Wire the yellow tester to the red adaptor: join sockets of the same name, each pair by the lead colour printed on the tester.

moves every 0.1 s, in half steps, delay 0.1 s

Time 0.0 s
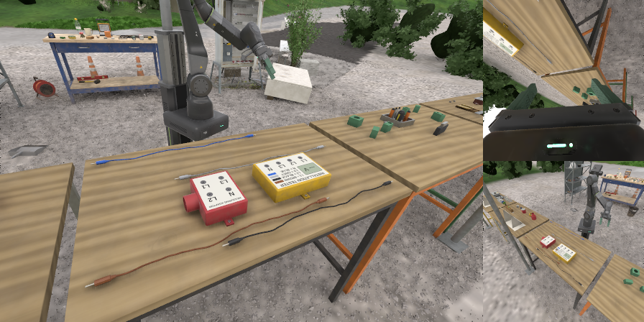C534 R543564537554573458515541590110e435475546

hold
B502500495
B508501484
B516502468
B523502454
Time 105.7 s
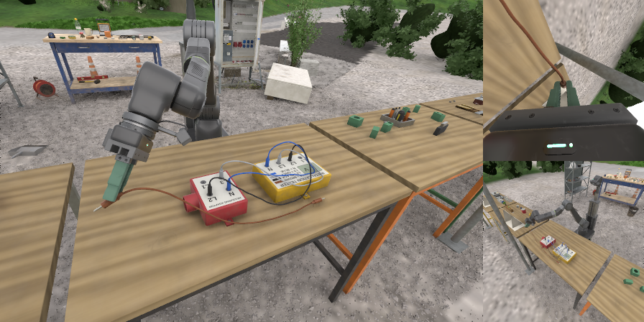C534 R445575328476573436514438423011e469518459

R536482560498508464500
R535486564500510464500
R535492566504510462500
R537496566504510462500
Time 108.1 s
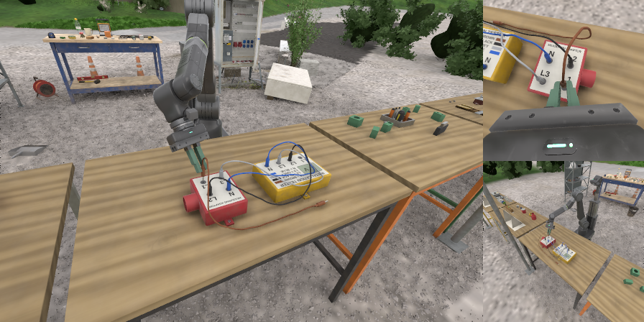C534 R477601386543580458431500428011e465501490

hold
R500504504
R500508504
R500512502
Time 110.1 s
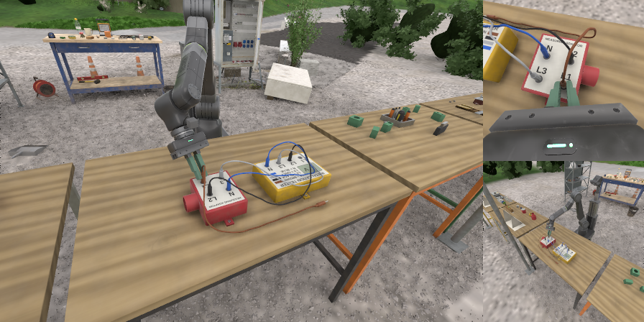C534 R477608386544579457431499428011e464503486

R502512504
R502502504
R502500504
hold
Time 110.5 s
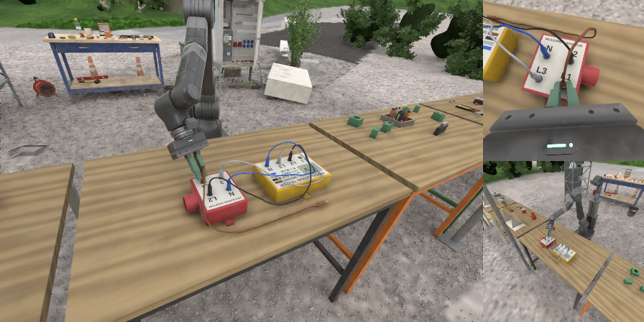C534 R477608386544579457431500428011e464503486

hold
R502500504500500500517
hold
hold
hold
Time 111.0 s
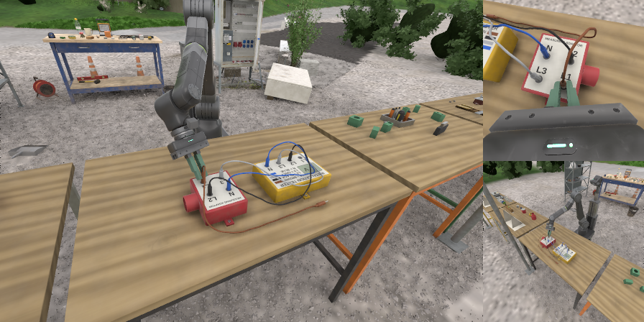C534 R477608386543579458431499428011e465503486

hold
hold
R495488508
R484468518
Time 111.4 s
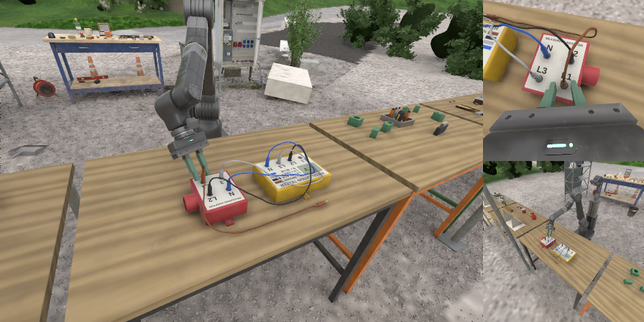C534 R477608386543580458431500428028e465503486

R472444531502502498500
R465424540505506494500
R469414543509510489500
R483412542516514482500
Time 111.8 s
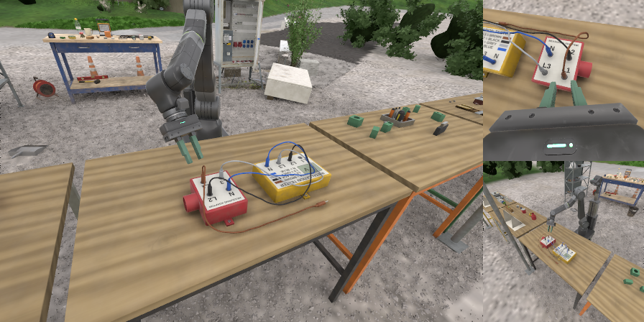C534 R470594393545579458428504430028e463499497

R513424530523518478500
R553444512525520477500
R579466499525520479500
R585480493526518479500
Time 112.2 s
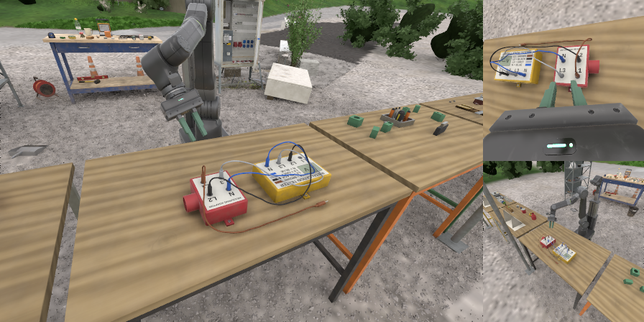C534 R476579397552578465422527443028e463497506

R581486491526518479500
R578490490526518481500
R575492492528518481500
R574496490528518483500
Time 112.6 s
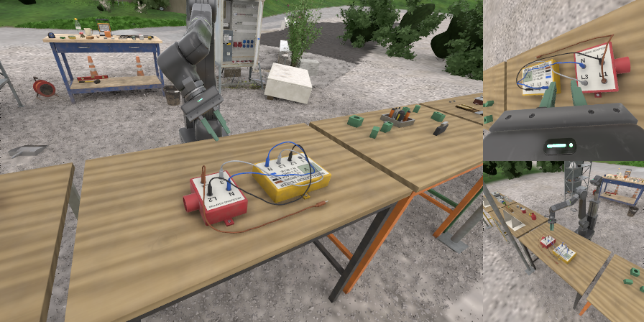C534 R494576394559576473421548462028e466498502

R572496490530516483500
R569498492530516485500
R567498491532516485500
R567498493532516487500
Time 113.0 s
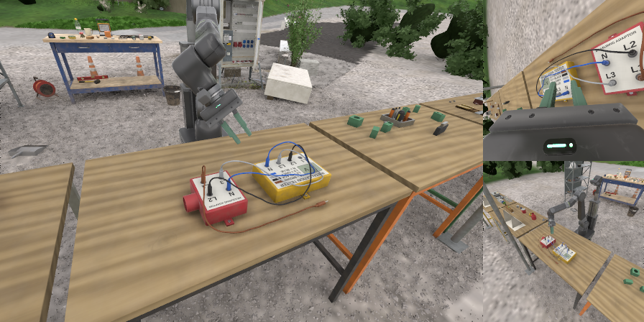C534 R509575392565574482424563486028e469500495

R565500491531516489500
R567502491533516490500
R565504491533516492500
R563504491533516494500
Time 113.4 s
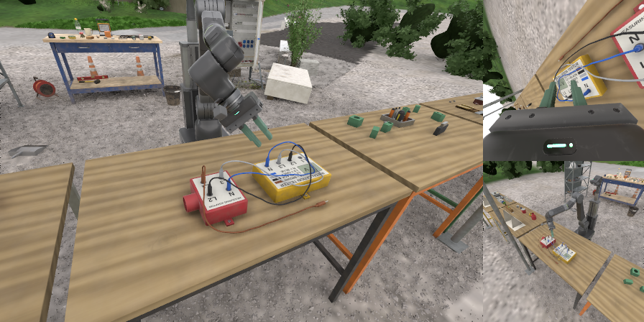C534 R524575389569572493429570512028e474503486

R565504493535514494500
R565508491535514494500
R563512491535514496500
R563514493534514498500
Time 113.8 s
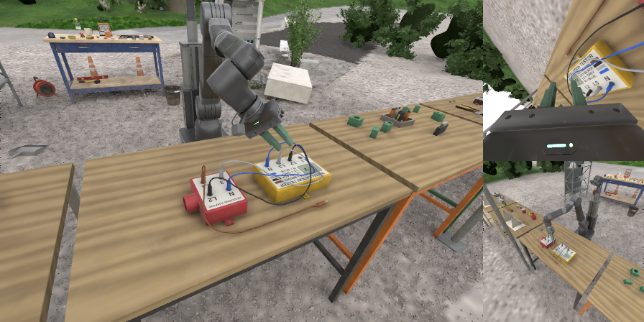C534 R538577386572569504435565538028e479508477

R565518493534514500500
R563522491534514502500
R561526491536514502500
R561532493536512504500
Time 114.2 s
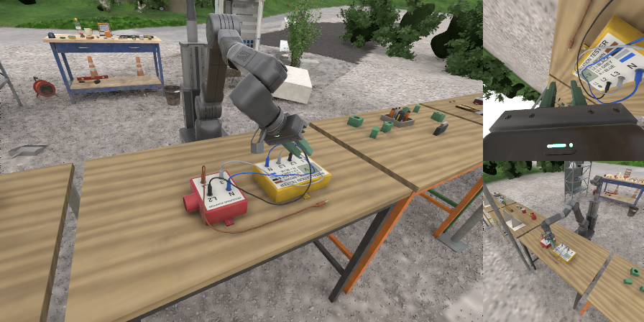C534 R551581384572567514440551561028e486515467

R559540494536512506500
R555548494534512506500
R551558494533512508500
R545568495535512510500
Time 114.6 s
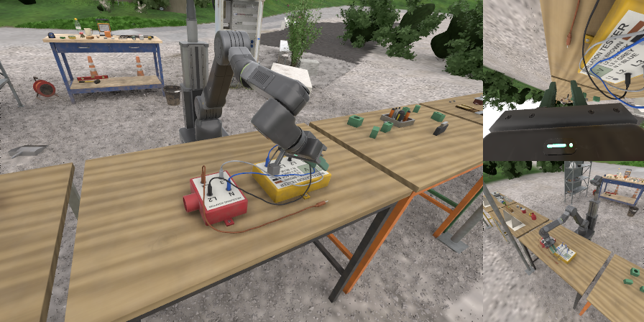C534 R564590381571565526444530578028e495525457

R536576498533512510500
R526582501531510509500
R516574504523508509500
R506558505513504506500
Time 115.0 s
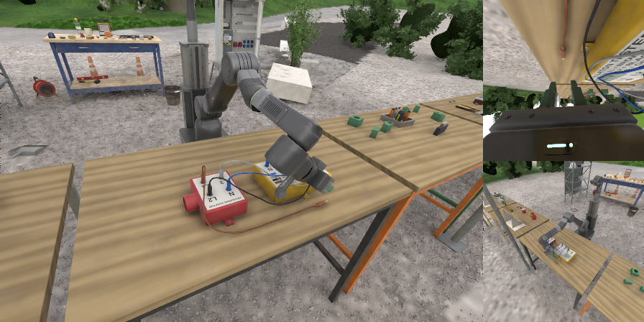C534 R571607380569563537450505586028e502538447

R502536504506502503500
hold
hold
hold
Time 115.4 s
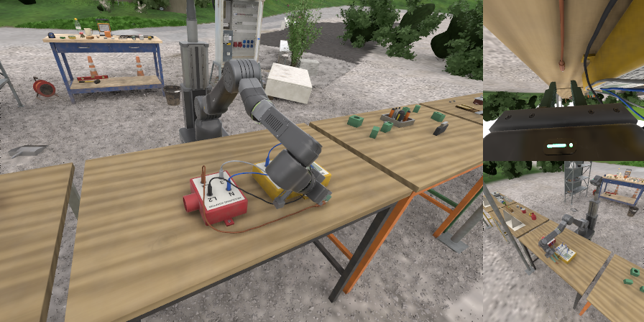C534 R571613380568562538451500587028e503543444

hold
R502522504500498500500
R503542506
R504546504500498500500
R500538504
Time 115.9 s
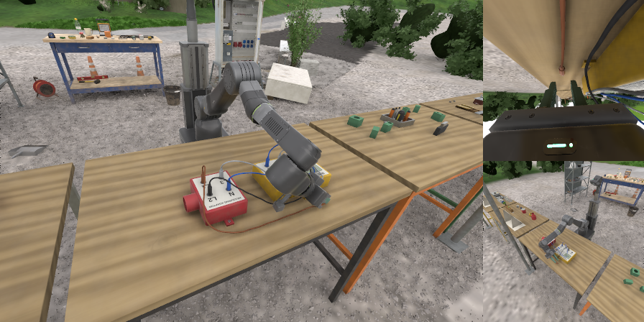C534 R572618381568562539450500587028e504545443

R500528504
R500518504
hold
hold
